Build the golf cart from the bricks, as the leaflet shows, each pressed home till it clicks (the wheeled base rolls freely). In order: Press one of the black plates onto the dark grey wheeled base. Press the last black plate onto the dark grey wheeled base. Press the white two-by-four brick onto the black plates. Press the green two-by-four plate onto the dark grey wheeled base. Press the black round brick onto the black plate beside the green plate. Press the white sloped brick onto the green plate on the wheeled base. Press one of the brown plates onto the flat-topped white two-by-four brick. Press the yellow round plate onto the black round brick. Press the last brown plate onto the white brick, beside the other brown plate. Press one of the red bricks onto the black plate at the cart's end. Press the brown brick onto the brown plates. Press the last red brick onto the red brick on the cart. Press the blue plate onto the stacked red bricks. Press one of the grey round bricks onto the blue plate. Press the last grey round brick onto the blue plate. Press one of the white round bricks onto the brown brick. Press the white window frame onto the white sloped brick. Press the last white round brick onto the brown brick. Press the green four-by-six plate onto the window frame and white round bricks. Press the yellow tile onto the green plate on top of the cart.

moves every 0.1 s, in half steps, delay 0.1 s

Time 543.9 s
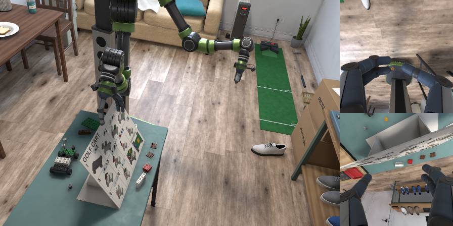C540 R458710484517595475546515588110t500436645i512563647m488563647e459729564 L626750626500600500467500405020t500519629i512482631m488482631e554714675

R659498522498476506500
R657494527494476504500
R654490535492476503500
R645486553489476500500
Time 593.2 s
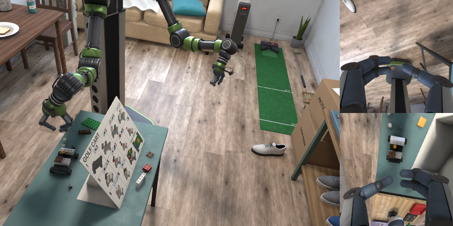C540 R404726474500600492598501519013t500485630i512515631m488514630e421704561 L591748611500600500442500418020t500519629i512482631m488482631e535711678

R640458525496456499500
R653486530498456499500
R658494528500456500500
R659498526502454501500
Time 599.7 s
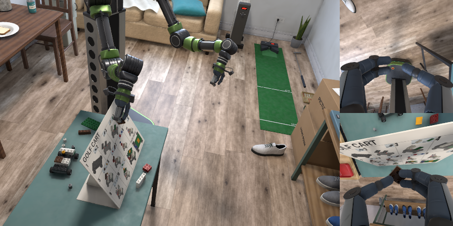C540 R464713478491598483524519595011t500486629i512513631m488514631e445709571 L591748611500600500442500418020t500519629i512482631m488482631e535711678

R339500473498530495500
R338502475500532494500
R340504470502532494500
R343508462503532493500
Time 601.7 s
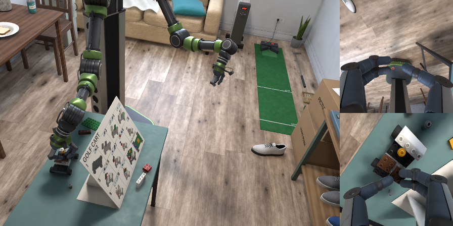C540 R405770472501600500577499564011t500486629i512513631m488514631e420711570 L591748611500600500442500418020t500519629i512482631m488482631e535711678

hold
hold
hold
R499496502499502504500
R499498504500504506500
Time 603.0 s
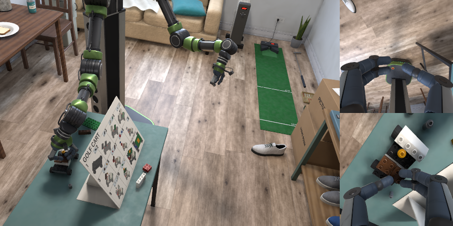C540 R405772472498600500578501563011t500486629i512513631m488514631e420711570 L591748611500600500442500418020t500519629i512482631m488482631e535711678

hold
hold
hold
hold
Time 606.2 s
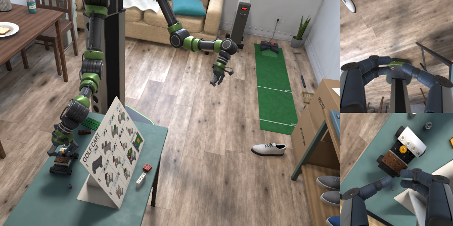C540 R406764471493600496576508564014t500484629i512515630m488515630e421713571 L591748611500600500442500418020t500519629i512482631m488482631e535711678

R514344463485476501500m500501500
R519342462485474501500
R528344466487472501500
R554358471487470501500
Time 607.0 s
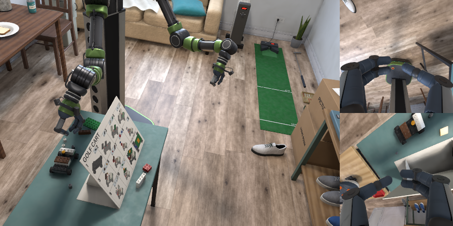C540 R424717459496597478551521584015t500483629i512515630m488516630e426705563 L591748611500600500442500418020t500519629i512482631m488482631e535711678

R661490522496468505500
R660494530499468504500
R660498535500468504500
R660500535502468505500
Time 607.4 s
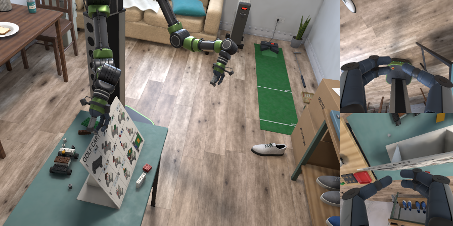C540 R451715462497597475533524591015t500483629i512515630m488516630e437706565 L591748611500600500442500418020t500519629i512482631m488482631e535711678

R660504530505470504500
R659512522507470505500
R653526513509470504500
R630564513512470502500
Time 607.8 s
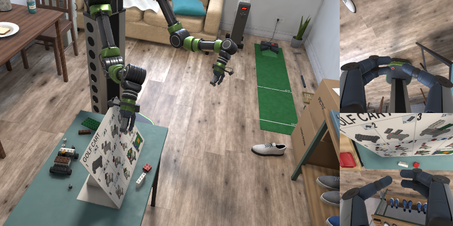C540 R479717466498598478515522596015t500483629i512515630m488516630e448703566 L591748611500600500442500418020t500519629i512482631m488482631e535711678

R599602516512472502500
R562634523515474501500
R536648529515474501500
R518656532515476499500
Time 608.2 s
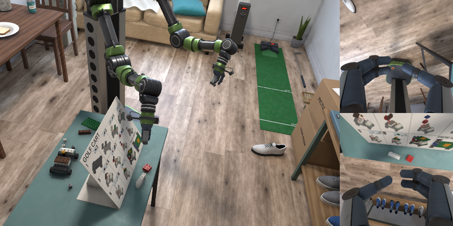C540 R496734468499599486498514599015t500483629i512515630m488516630e455701567 L591748611500600500442500418020t500519629i512482631m488482631e535711678

R513658535515476499500
R512652537518480498500
R510642536515482499500
R507618526511488498500
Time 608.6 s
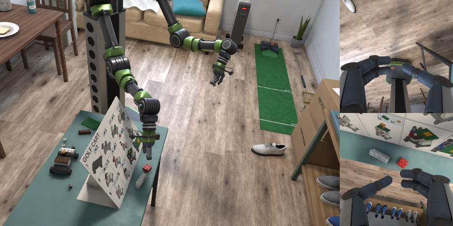C540 R499761474500600496485504599015t500483629i512515630m488516630e454704570 L591748611500600500442500418020t500519629i512482631m488482631e535711678

R502590518
R499556508
R498528506
R499510502
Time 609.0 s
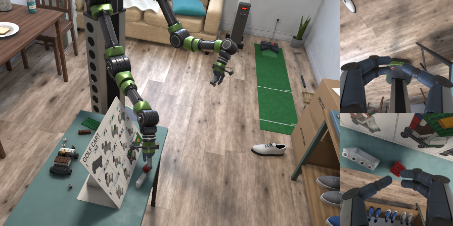C540 R499776477500600500481500598015t500483629i512515630m488516630e454702568 L591748611500600500442500418020t500519629i512482631m488482631e535711678

hold
hold
R499498504
hold
hold
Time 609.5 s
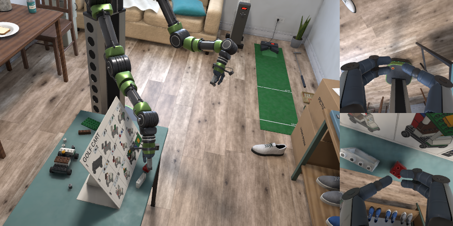C540 R500777477500600500481500598015t500483629i512515630m488516630e454702568 L591748611500600500442500418020t500519629i512482631m488482631e535711678

hold
R499506504500498500500
R499516504500496500500
R499520502
R499520502
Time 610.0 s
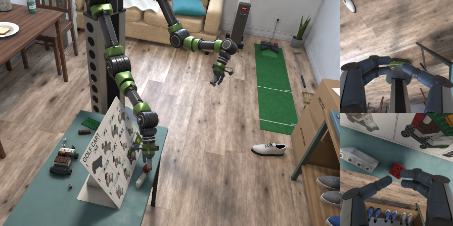C540 R499779477500600500480500598015t500483629i512515630m488516630e454702568 L591748611500600500442500418020t500519629i512482631m488482631e535711678

R499516504
R499512504
hold
hold
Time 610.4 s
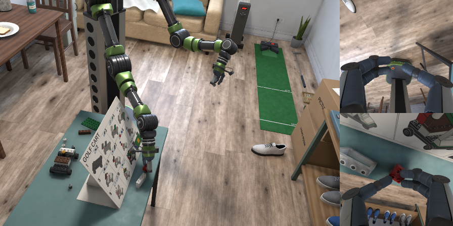C540 R500783477500600500479500598015t500483629i512515630m488516630e455700566 L591748611500600500442500418020t500519629i512482631m488482631e535711678

R499498504
hold
hold
Rt500505500i500496500m500496500
R499498504
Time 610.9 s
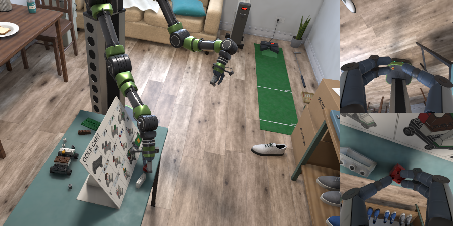C540 R500783477500600500479500598015t500484629i512515630m488516630e455700566 L591748611500600500442500418020t500519629i512482631m488482631e535711678

Rt500505500i500496500m500496500
Rt500501499i500499499m500499499
Rt500502497i500498498m500498498
Rt500504496i500496497m500496497
Rt500505497
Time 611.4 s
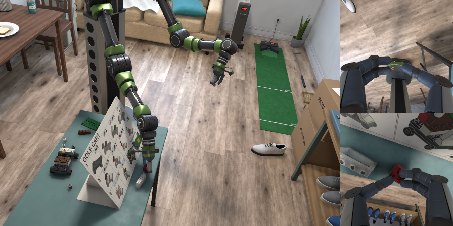C540 R500783477500600500479500598011t500486629i512514631m488514631e455699566 L591748611500600500442500418020t500519629i512482631m488482631e535711678

hold
R497498503
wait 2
R497470501
R494438498497504501500
R489396489493510502500
R483368483490516505500
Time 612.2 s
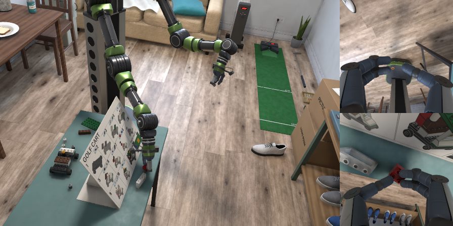C540 R499779476500600499480501598011t500486629i512514630m488514630e454701567 L591748611500600500442500418020t500519629i512482631m488482631e535711678

R477350476487522506500
R475342476485524505500
R473340475486526503500
R472338477486528503500
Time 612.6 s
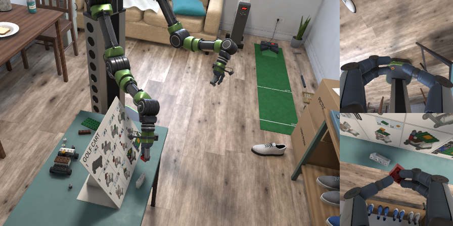C540 R496756472497600492491507599011t500486629i512514630m488514630e453704570 L591748611500600500442500418020t500519629i512482631m488482631e535711678

R469338480487528501500
R464340482487530501500
R446352479489530500500
R419370476491530501500
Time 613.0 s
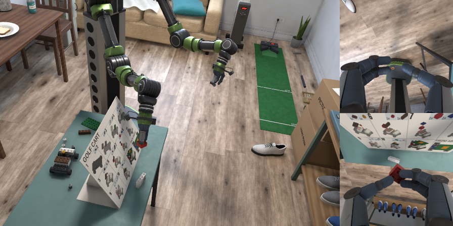C540 R491729468495599485507516598011t500486629i512514630m488514630e454701567 L591748611500600500442500418020t500519629i512482631m488482631e535711678

R387410470492530499500
R362448469493528497500
R346476472493528495500
R340488476495528496500
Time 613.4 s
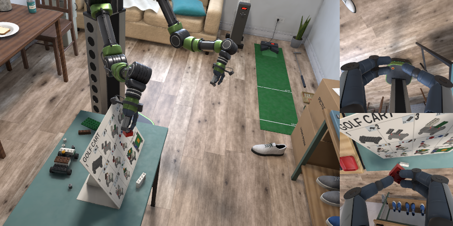C540 R474711463493598480524521595011t500486629i512514630m488514630e450698562 L591748611500600500442500418020t500519629i512482631m488482631e535711678

R339496484497530497500
R338498488498530495500
R336500491500530494500
R336500491500530494500
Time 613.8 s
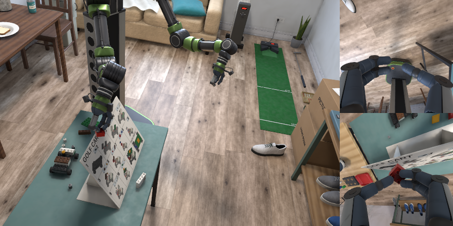C540 R446710459492598480541522589011t500486629i512514630m488514630e438701560 L591748611500600500442500418020t500519629i512482631m488482631e535711678

R337504490503528493500
R340512488505528493500
R352536489507526492500
R372566494509526493500
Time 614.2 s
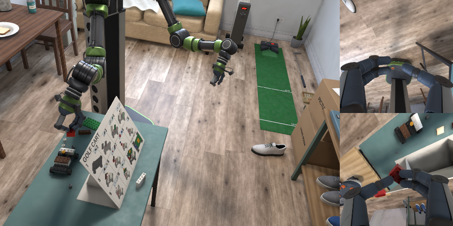C540 R418711457494598482556518581011t500486629i512514630m488514630e426700558 L591748611500600500442500418020t500519629i512482631m488482631e535711678

R410604506509524493500
R446632518511522493500
R478650530511520493500
R494652534513520494500
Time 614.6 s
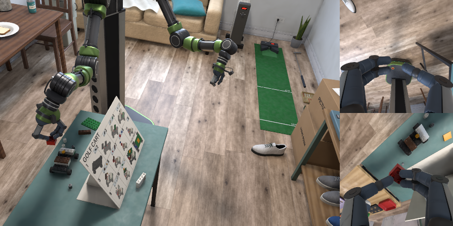C540 R401727457496599489568510572011t500486629i512514630m488514630e418701558 L591748611500600500442500418020t500519629i512482631m488482631e535711678

R501650537513518494500
R502640535512514496500
R503618527508508497500
R503588516504504500500
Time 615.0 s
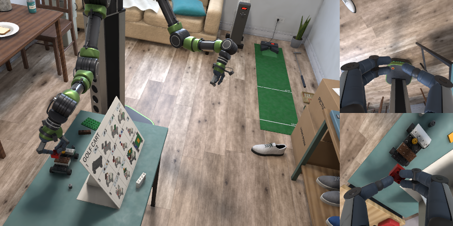C540 R400753463499600497576502565011t500486629i512514630m488514630e418705562 L591748611500600500442500418020t500519629i512482631m488482631e535711678

R501556509
R500528504
R500512504
hold
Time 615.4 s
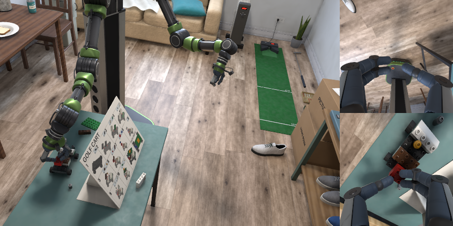C540 R400766465499600500577501564011t500486629i512514630m488514630e418705563 L591748611500600500442500418020t500519629i512482631m488482631e535711678

hold
R499498502
R499498502
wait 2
R499498502497500501500
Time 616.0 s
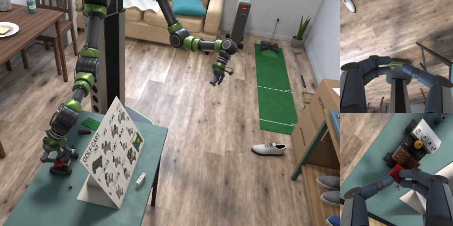C540 R400767465499600500577501564011t500486629i512514630m488514630e418705563 L591748611500600500442500418020t500519629i512482631m488482631e535711678

R500498500495500502500
R500504500
R499512502
R499518504
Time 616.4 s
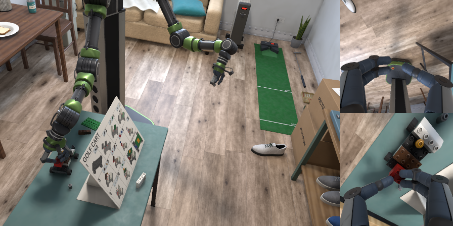C540 R400767464498600498577503564011t500486629i512514630m488514630e418706563 L591748611500600500442500418020t500519629i512482631m488482631e535711678

R500518504
R500516504
R500514504
R499510504
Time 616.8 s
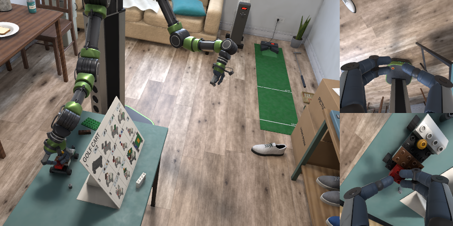C540 R400771464498600497577503564011t500486629i512514630m488514630e418706563 L591748611500600500442500418020t500519629i512482631m488482631e535711678

R499504502
R499502502
hold
hold
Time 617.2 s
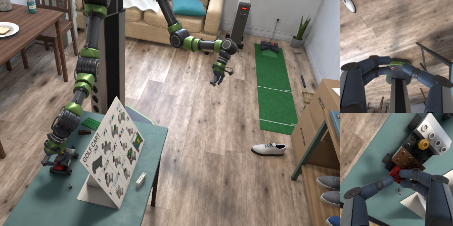C540 R400772464498600497577503564011t500486629i512514630m488514630e418706563 L591748611500600500442500418020t500519629i512482631m488482631e535711678

hold
hold
R500504504t500509495i500493497m500493497
R500508506t500516489i500488493m500488493
R500514506t500519487i500485492m500485492
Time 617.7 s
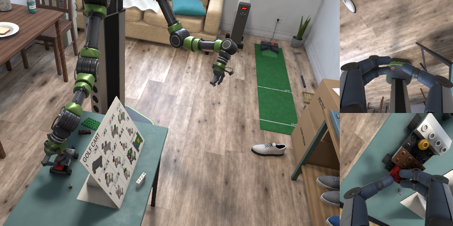C540 R400773464498600497577503564011t500486629i512514630m488514630e418706563 L591748611500600500442500418020t500519629i512482631m488482631e535711678

R501518509
R502518507t500519486
R502518507
hold
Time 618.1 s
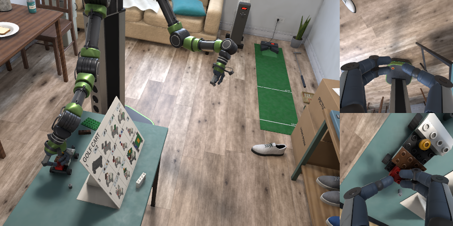C540 R400773465498600497577504564011t500486629i512514629m488514630e418706563 L591748611500600500442500418020t500519629i512482631m488482631e535711678

hold
hold
hold
hold
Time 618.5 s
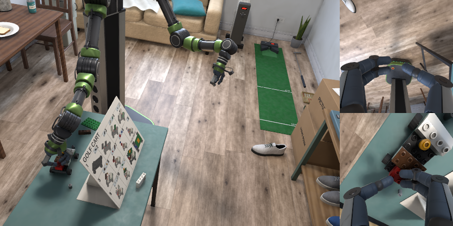C540 R400773465498600496577504564011t500486629i512514629m488514630e418706563 L591748611500600500442500418020t500519629i512482631m488482631e535711678

R501518509499500502500
R501522509499500504500
R501522509499500504500
R501522509
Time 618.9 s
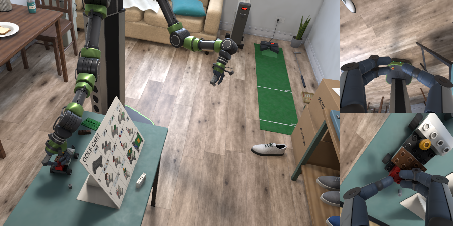C540 R400773465496600495577506564011t500486629i512514629m488514630e419706564 L591748611500600500442500418020t500519629i512482631m488482631e535711678

hold
hold
hold
R499510504t500511494i500492497m500492497
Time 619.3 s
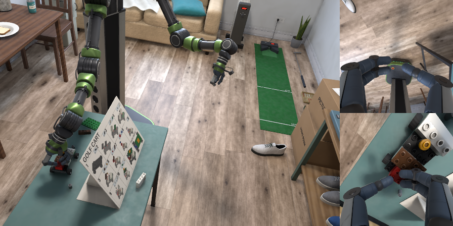C540 R400773465496600495577506564011t500486629i512514629m488514630e419707564 L591748611500600500442500418020t500519629i512482631m488482631e535711678

R499502502t500500501i500499500m500499500
R498498499t500499500i500501500m500501500
R500496500
R499494502
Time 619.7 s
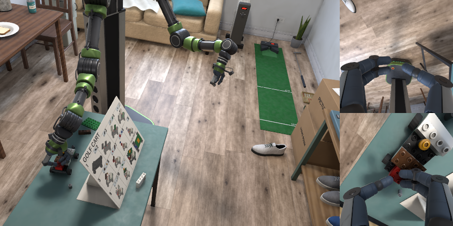C540 R400773465496600496577506564011t500485629i512514629m488514630e419707564 L591748611500600500442500418020t500519629i512482631m488482631e535711678

R499490502
R499478502
R499468502t500499501i500501501
R499458502m500501501
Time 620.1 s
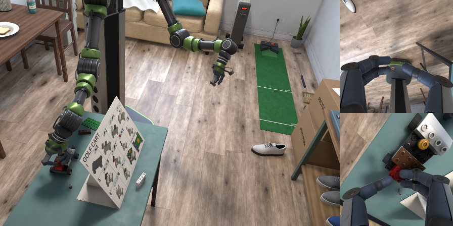C540 R401772464496600496577506564012t500485629i512514629m488514630e419707564 L591748611500600500442500418020t500519629i512482631m488482631e535711678

R499456504i500501501
R499468504t500499500
R500482504
hold
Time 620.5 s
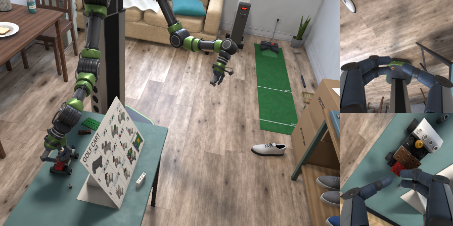C540 R400766465496600496577506564014t500484629i512515630m488515630e419707565 L591748611500600500442500418020t500519629i512482631m488482631e535711678

hold
R499498502
hold
R497506501501500496500t500505500i500496500m500495500
R496524500507498492500
R495532502507498492500t500501500i500500501m500499500
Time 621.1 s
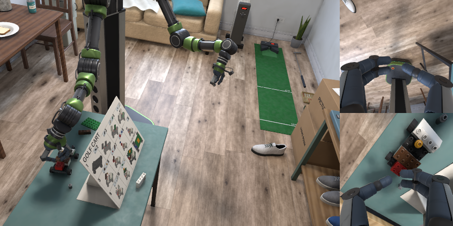C540 R400766465496600496577505564013t500484629i512515630m488515631e419707565 L591748611500600500442500418020t500519629i512482631m488482631e535711678

R497528501507498494500t500505497i500496499m500496498
R499518502t500501500i500498500m500499500
R499510502t500504498i500497499m500496499
R499506504t500507496i500495497m500494497
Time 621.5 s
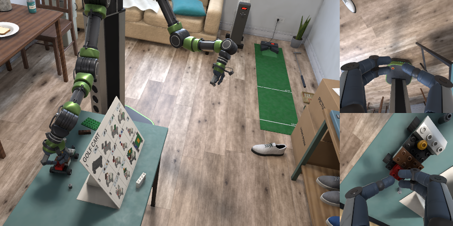C540 R400771464500600500576500564006t500488628i512512630m488511630e417704562 L591748611500600500442500418020t500519629i512482631m488482631e535711678

R499506504t500499501i500500501m500501501
R500506504
R500508504
R500510504
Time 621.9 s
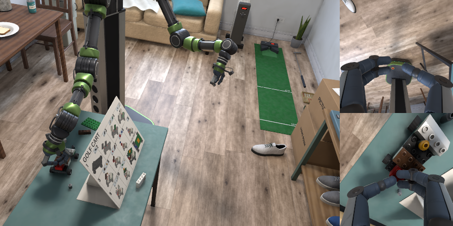C540 R400772464500600500576500565002t500490628i512509630m488509630e417704562 L591748611500600500442500418020t500519629i512482631m488482631e535711678

R500512506
R501514509
Rt500499502
R500514506
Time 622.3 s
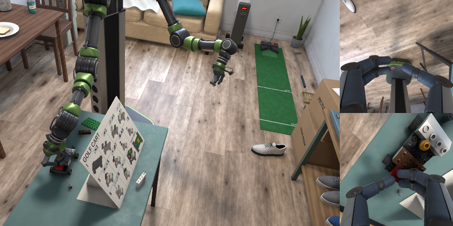C540 R400773465500600500576500564004t500489628i512510630m488511631e417704562 L591748611500600500442500418020t500519629i512482631m488482631e535711678

R500514504
Rt500498503i500501501
Rm500499500
Rt500497503
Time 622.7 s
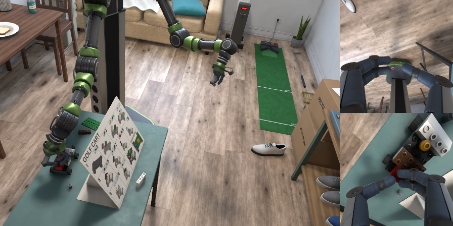C540 R400773465500600499576500564004t500490628i512510630m488511630e417704562 L591748611500600500442500418020t500519629i512482631m488482631e535711678

Rt500497504
Rt500494504i500503501m500501500
R500506504m500502500
R501500503t500493504i500504501
